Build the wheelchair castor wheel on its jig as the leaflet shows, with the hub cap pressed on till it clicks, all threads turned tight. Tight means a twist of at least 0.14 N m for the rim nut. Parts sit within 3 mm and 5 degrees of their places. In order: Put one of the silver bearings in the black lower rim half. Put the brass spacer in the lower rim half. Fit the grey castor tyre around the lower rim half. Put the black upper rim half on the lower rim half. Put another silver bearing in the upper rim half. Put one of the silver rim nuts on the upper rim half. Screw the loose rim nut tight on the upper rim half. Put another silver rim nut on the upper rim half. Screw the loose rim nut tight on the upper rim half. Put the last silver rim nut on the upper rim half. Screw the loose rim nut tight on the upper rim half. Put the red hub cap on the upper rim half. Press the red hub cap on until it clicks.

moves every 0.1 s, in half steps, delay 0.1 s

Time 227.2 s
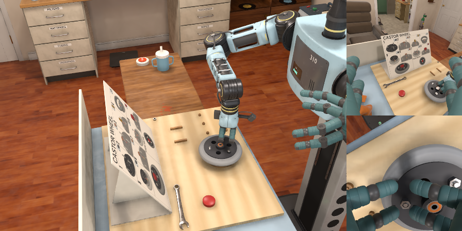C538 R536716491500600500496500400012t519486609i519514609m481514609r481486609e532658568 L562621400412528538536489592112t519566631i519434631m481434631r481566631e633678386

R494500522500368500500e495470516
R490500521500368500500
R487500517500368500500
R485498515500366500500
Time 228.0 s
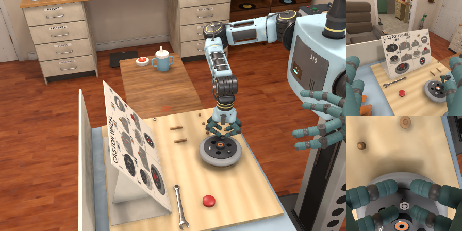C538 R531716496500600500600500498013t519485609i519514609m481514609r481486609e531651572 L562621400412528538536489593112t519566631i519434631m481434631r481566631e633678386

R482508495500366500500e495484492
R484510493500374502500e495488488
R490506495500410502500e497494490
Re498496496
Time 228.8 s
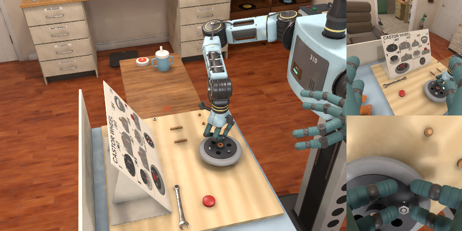C538 R527717494500600500564500577013t519485609i519514609m481514609r481486609e530649570 L562621400412528538536489593112t519566631i519434631m481434631r481566631e633678386

R502500502500504500500t500505500i500495500m500495500r500505500
R502502502500506500500
R504502502500508500500t500505500i500495500m500495500r500505500
R504500502500508500500t500505500i500495500m500501500r500499500
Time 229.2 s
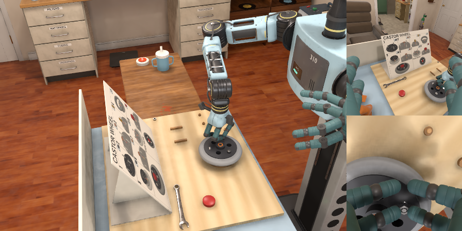C538 R527718494500600500566500575005t519490609i519511609m481511609r481489609e530649570 L562621400412528538536489593112t519566631i519434631m481434631r481566631e633678386

R504500504500510500500t500505500i500495500m500501500r500499500
R504502504500520500500t500501499i500499499m500498499r500502499
R508500507500554500500t500501498i500497497m500495497r500506497
R513500511500590500500t500500498i500499498m500497498r500504498
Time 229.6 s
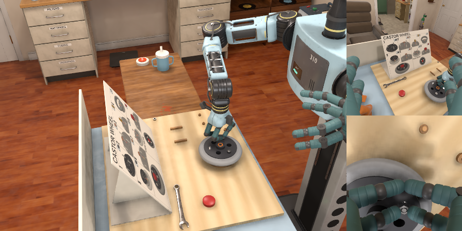C538 R528718494500600500573500569000t519493609i519507609m481511609r481489609e530649570 L562621400412528538536489593112t519566631i519434631m481434631r481566631e633678386

R519502511500614500500i500498498m500496498r500504498
R521502510502624500500i500500499m500498499r500502499e504514504
R522502506502628500500e502512500
R522502502502630500500
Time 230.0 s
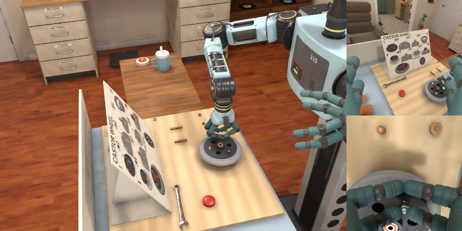C538 R531717496500600500600500510000t519493608i519507608m481510608r481490608e531651571 L562621400412528538536489593112t519566631i519434631m481434631r481566631e633678386

R522502498500630500500t500501499i500498498m500496498r500504498
R521502493500630500500t500503498i500495497m500493496r500507496
R519502489500630500500i500494496m500492495r500508495
R515502487500630500500t500501500i500499500m500496498r500503498
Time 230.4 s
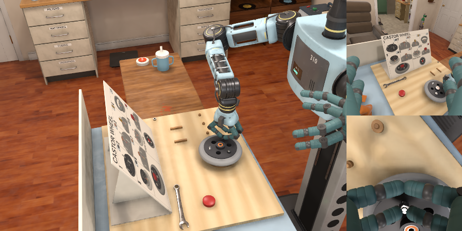C538 R534718495500600500578501437000t519494607i519506607m481510608r481490608e531654571 L562621400412528538536489593112t519566631i519434631m481434631r481566631e633678386

R511502485500630498500t500499501i500501501m500498499r500502499e503522482
R509502483500630498500e503520482
R503502482498628500500
R501502482498628500500t500502499i500497498m500496498r500504498
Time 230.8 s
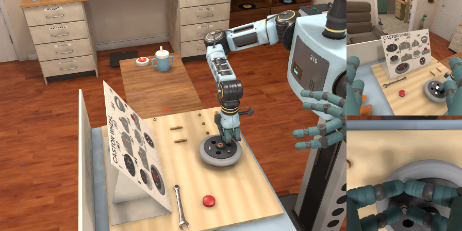C538 R536718492500600501512501401000t519493608i519507608m481510608r481490608e532658568 L562621400412528538536489593112t519566631i519434631m481434631r481566631e633678386

R495502482500630500500t500505497i500493495m500491495r500509495
R493502483500624500500t500506495i500490493m500488492r500512492
R495502490500588500500t500503497i500495496m500492495r500508495
Rt500499500i500501500m500497498r500503498
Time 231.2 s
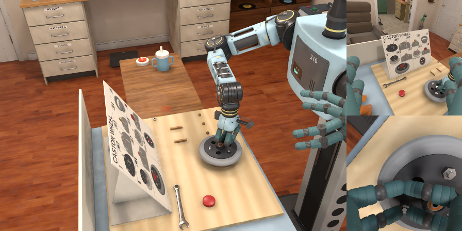C538 R535717488500600501441501419000t519494607i519505607m481510608r481490609e533663565 L562621400412528538536489593112t519566631i519434631m481434631r481566631e633678386

Rt500498501i500502501m500498499r500502499
hold
Ri500501500
Rt500503498i500496497m500493496r500506496
Rt500502498i500497497m500494497r500505497
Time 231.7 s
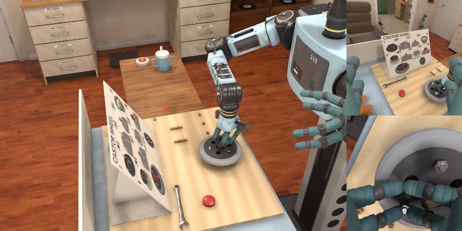C538 R535718488500600501432501427000t519492608i519507608m481510608r481490608e533664564 L562621400412528538536489593112t519566631i519434631m481434631r481566631e633678386

R502500502t500499500i500501500m500498499r500501499
R504494506498476500500t500493501i500507502m500503500r500497500
R507490513498434500500t500493502i500508503m500505501r500495501
R509488519500396500500i500506502e491472513
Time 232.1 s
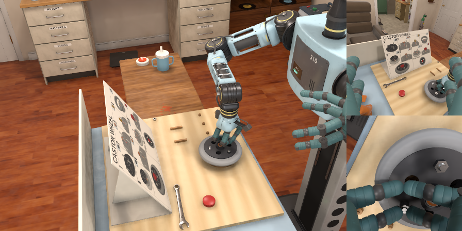C538 R535717488500600500434500424001t519491608i519508607m481510608r481490608e533664564 L562621400412528538536489593112t519566631i519434631m481434631r481566631e633678386

R509490521500376500500e491468515
R504496522500368500500t500499500m500501500e493472516
R500498522500368500500i500501500e495474518
R496498522500368500500e495474518
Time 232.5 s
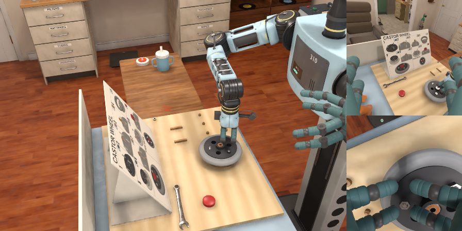C538 R536716491500600500496500400012t519486609i519514609m481515609r481486609e532659567 L562621400412528538536489593112t519566631i519434631m481434631r481566631e633678386

R492500522500368500500
R489500519500366500500
R487500517500366500500
R483498513500366500500
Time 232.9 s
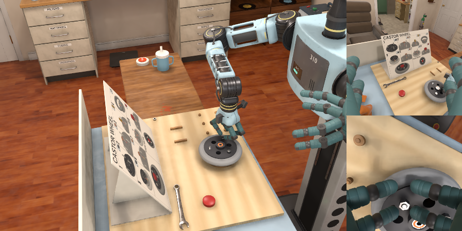C538 R535716494500600500568500427013t519485609i519514609m481515609r481486609e531655570 L562621400412528538536489593112t519566631i519434631m481434631r481566631e633678386

R481498509500368500500
R480500505500368502500
R480502501500368502500e494478496
R482506497500366502500
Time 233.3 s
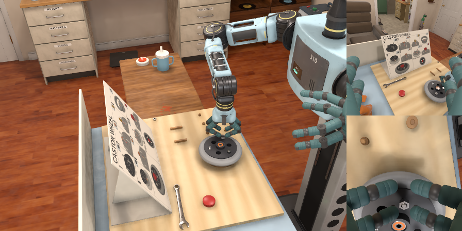C538 R531716496500600500600500508013t519485609i519514609m481515609r481486609e531651571 L562621400412528538536489593112t519566631i519434631m481434631r481566631e633678386

R482508493500366500500
R486508493500390500500
R492504495500434500500
R498502500
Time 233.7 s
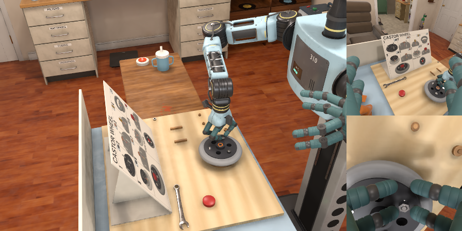C538 R528717494500600500573500568013t519485609i519514609m481515609r481486609e530649570 L562621400412528538536489593112t519566631i519434631m481434631r481566631e633678386

hold
R502500502498498502500
hold
hold
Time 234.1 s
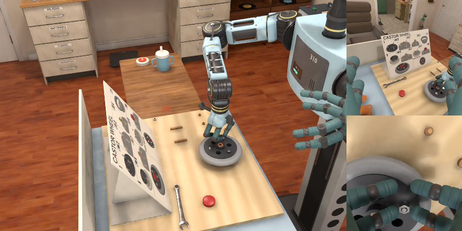C538 R527718494500600500564500577013t519485609i519514609m481515609r481486609e530649569 L562621400412528538536489593112t519566631i519434631m481434631r481566631e633678386

R502500502500498500500t500505500i500495500m500495500r500505500
R502502502500496500500
R502502502500494500500t500505500i500495500m500495500r500505500
R502500502500494500500t500505500i500495500r500500499
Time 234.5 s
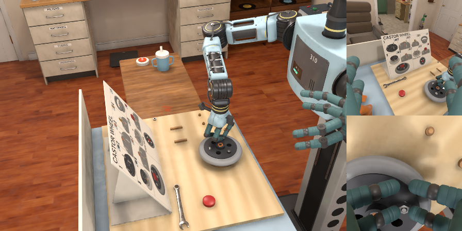C538 R527718494500600500563500577006t519489609i519511609m481511609r481488609e530649569 L562621400412528538536489593112t519566631i519434631m481434631r481566631e633678386

R502500502500500500500t500505500i500495500m500501500r500499500
R504502504500514500500t500500499i500499499m500499499r500501499
R508502507500552500500t500501498i500498497m500496497r500505497
R513500511500590500500t500500499i500499498m500497499r500504499
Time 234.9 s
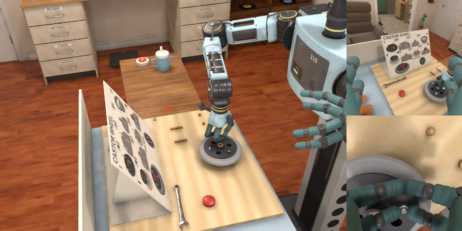C538 R528718494500600500564500577000t519493609i519507610m481511609r481488609e530649569 L562621400412528538536489593112t519566631i519434631m481434631r481566631e633678386

R517500511500618500500t500501499i500498498m500496498r500505498e503510508
R521502512500630500500t500500499i500500499m500498500r500503500
R524502508500634500500t500500499m500498499r500502499
R524502504500634498500t500500501
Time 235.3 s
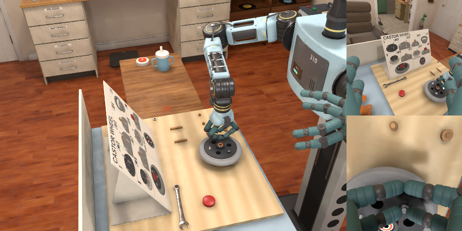C538 R530718495499600500598501517000t519493608i519507608m481510608r481490609e531652572 L562621400412528538536489593112t519566631i519434631m481434631r481566631e633678386

R522502500500634498500t500503499i500495497m500494496r500507496
R522502496502634498500t500503498
R519502491502634500500t500503497i500494496m500492495r500508495e503522486
R517502487500634500500t500501500i500499500m500497499r500504499e503522482
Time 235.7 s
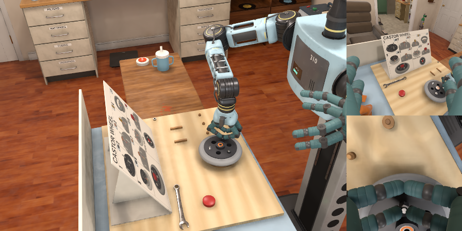C538 R534718495500600500581500441000t519494607i519506607m481510608r481490608e532656570 L562621400412528538536489593112t519566631i519434631m481434631r481566631e633678386

R513502485500634500500t500500501i500500501m500498499r500503499e503522482
R509502483500634498500e503524480
R505502480500634498500
R501502480500634500500i500499499
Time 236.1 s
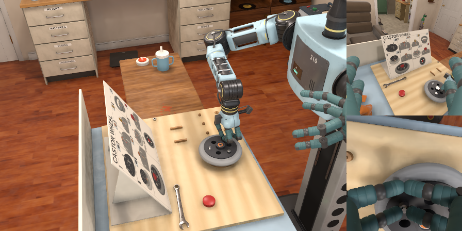C538 R536718492500600501515501401000t519493609i519507608m481510608r481490609e532660567 L562621400412528538536489593112t519566631i519434631m481434631r481566631e633678386

R497502482500634500500
R495502484498626500500
R497502490498590500500
R498502496498548500500
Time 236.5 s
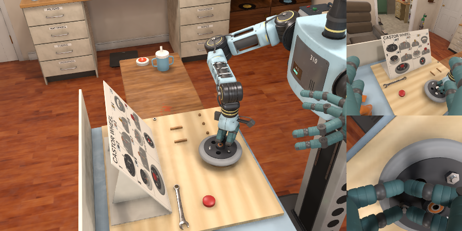C538 R535718488500600501442501418000t519493609i519507608m481510608r481490609e533664564 L562621400412528538536489593112t519566631i519434631m481434631r481566631e633678386

Rr500502499
hold
hold
hold
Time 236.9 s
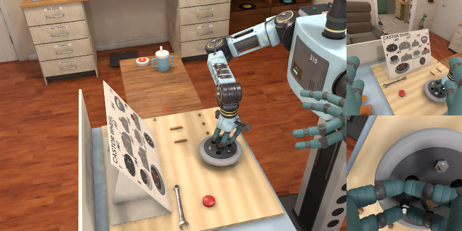C538 R535718488500600500432500427000t519493609i519507608m481510608r481490608e534665564 L562621400412528538536489593112t519566631i519434631m481434631r481566631e633678386

R502500502t500500499i500500499
R504498502500492500500t500497500i500503500m500501500r500499500
R505492508500456500500t500494501i500506501m500504501r500496501
R509488515500414500500t500493501i500507501r500495501
R509488521500384500500m500504501e491468515
R506492523500372500500r500498500e491466517
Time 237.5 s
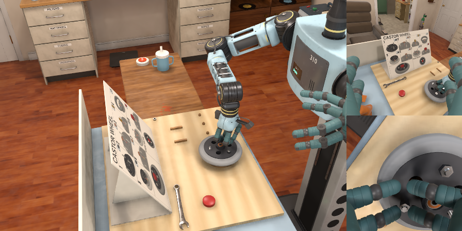C538 R535717489500600500450500413008t519488609i519512609m481513609r481488609e533664565 L562621400412528538536489593112t519566631i519434631m481434631r481566631e633678386

R502498524500368500500m500501500
R498500522500366500500
R494498522500366500500
R491498519500368500500
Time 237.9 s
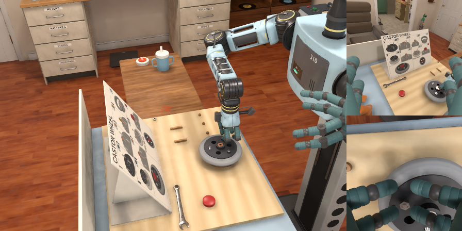C538 R536716493500600500535500406013t519485609i519514609m481514609r481486609e532657569 L562621400412528538536489593112t519566631i519434631m481434631r481566631e633678386

R487498517500368500500
R485500515500368500500
R481500511500366500500e494472504
R481500507500366500500
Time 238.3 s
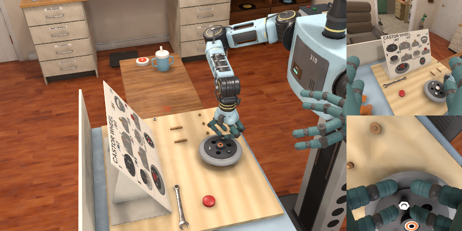C538 R534716495500600500587500450013t519485609i519514609m481514609r481486609e531655571 L562621400412528538536489593112t519566631i519434631m481434631r481566631e633678386

R480502503500366502500
R480504499500368502500
R482506495500368502500
R484508493500374500500
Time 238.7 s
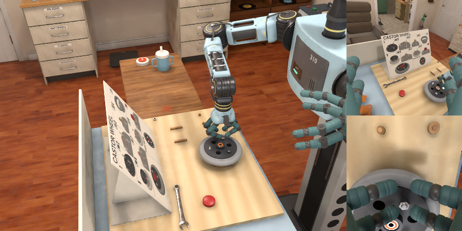C538 R530716495500600500596500528013t519485609i519514609m481514609r481486609e530651571 L562621400412528538536489593112t519566631i519434631m481434631r481566631e633678386

R490506495500410500500
hold
hold
R502500502
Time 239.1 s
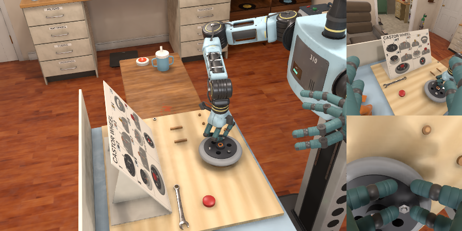C538 R528718494500600500566500576013t519485609i519514609m481514609r481486609e530650570 L562621400412528538536489593112t519566631i519434631m481434631r481566631e633678386

hold
hold
R502500500500498500500t500505500i500495500m500495500r500505500
R502502500
R502502502500496500500t500505500i500495500m500495500r500505500
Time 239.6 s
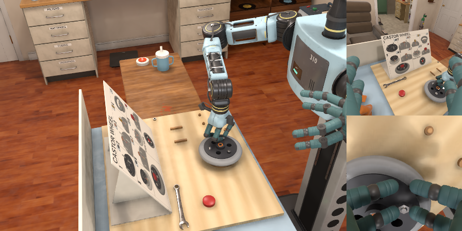C538 R528718494500600500564500577008t519488610i519512609m481512609r481488609e530650569 L562621400412528538536489593112t519566631i519434631m481434631r481566631e633678386

Rt500505500i500495500m500499500r500499500
R502502504500504500500t500505500i500495500r500499500
R504502504500516500500t500503500i500497500r500501500
R507500509500552500500t500501498i500498498m500496498r500505498
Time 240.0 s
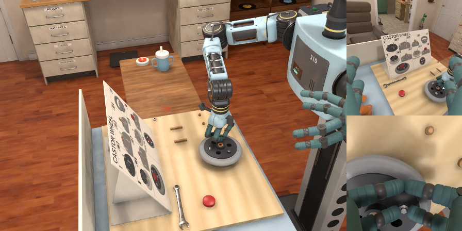C538 R528718494500600500564500577000t519494610i519507609m481511609r481488609e530650569 L562621400412528538536489593112t519566631i519434631m481434631r481566631e633678386

R513500511500590502500t500500498i500499498m500497498r500504498e503506510
R517502511500618502500e503508508
R521502510500630500500m500498499
R524502506500634500500
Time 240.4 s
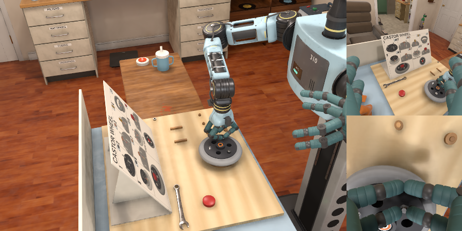C538 R530718495499600500597501525000t519493608i519507608m481510608r481489609e531652571 L562621400412528538536489593112t519566631i519434631m481434631r481566631e633678386

R524502504500634498500
R522502498500632500500
R522502496500632498500
R519502491500632500500
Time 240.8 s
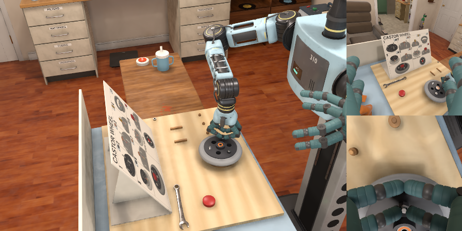C538 R534718495499600500586501449000t519493608i519507608m481510608r481489608e532656571 L562621400412528538536489593112t519566631i519434631m481434631r481566631e633678386

R517502487500634498500e503522484
R513502485500634498500
R509502483500634498500
R505502482500632500500
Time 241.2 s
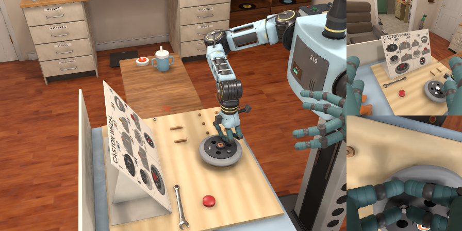C538 R536718492500600500533500406000t519493608i519507608m481510608r481490608e532659569 L562621400412528538536489593112t519566631i519434631m481434631r481566631e633678386

R501502482500632500500
R497502482500634500500
R495502484500626500500
R497502490498590500500
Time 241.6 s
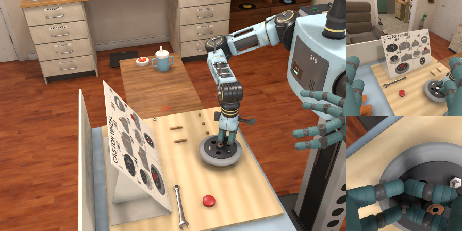C538 R535718489500600501449501414000t519493608i519507608m481510608r481490608e533665565 L562621400412528538536489593112t519566631i519434631m481434631r481566631e633678386

R498502496498548500500
R502502500
hold
Rr500502499
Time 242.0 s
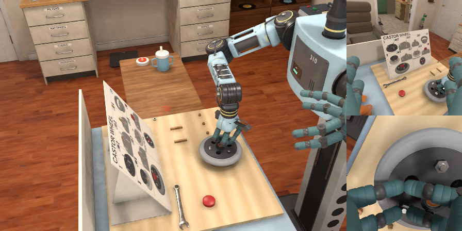C538 R535718488500600500432500427000t519493608i519507608m481510608r481490608e534666564 L562621400412528538536489593112t519566631i519434631m481434631r481566631e633678386

hold
Rt500500499i500500499
R504498502t500497500i500503500m500501500r500499500
R506494506500476500500t500494501i500506501m500504501r500497501e494486502
R507490511500434500500t500493501i500507501m500504501r500496501
R509488519500396500500m500504501
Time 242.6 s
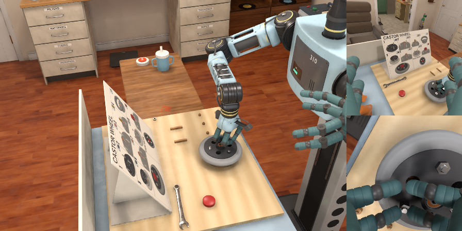C538 R535717488500600500438500422005t519489609i519511609m481512609r481488609e534665564 L562621400412528538536489593112t519566631i519434631m481434631r481566631e633678386

R507492521500376500500m500502500
R504494522500370500500
R500498524500368500500
R496498522500368500500
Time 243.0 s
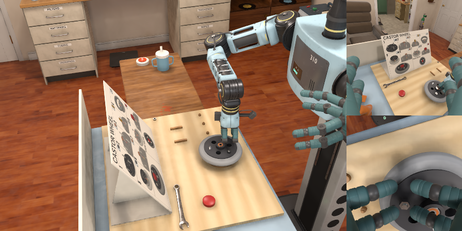C538 R536716491500600500505500400013t519485609i519514609m481514609r481486609e532661567 L562621400412528538536489593112t519566631i519434631m481434631r481566631e633678386

R492500522500366500500e495472516
R489500519500366500500e495472514
R487500517502366500500e493470510
R483498513502368500500
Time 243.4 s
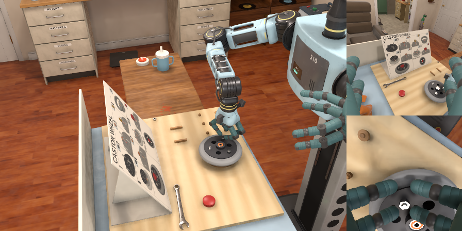C538 R534716494500600500575500434013t519485609i519515609m481514609r481486609e532656571 L562621400412528538536489593112t519566631i519434631m481434631r481566631e633678386

R481498509500368500500
R480500505500368500500
R480502501500366500500
R482506497500366500500
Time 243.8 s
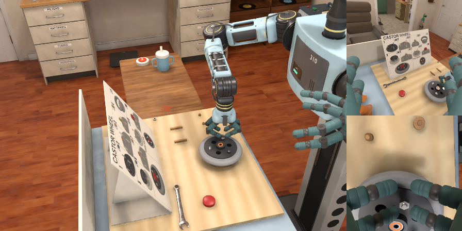C538 R530716496500600500598500518013t519485609i519515609m481514609r481486609e531652571 L562621400412528538536489593112t519566631i519434631m481434631r481566631e633678386

R482508493500366500500
R486508493498390500500
R492506495498434502500
hold
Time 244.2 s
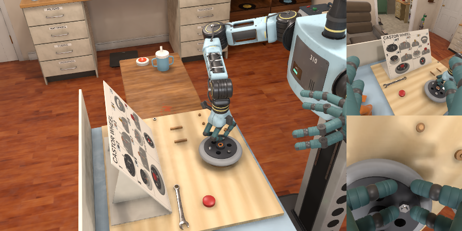C538 R528718494500600500569499572013t519485609i519515609m481514609r481486609e530651570 L562621400412528538536489593112t519566631i519434631m481434631r481566631e633678386

R502500502500492502500
hold
hold
R502500502500504500500t500505500i500495500m500495500r500505500
R502502502500506500500e498492498
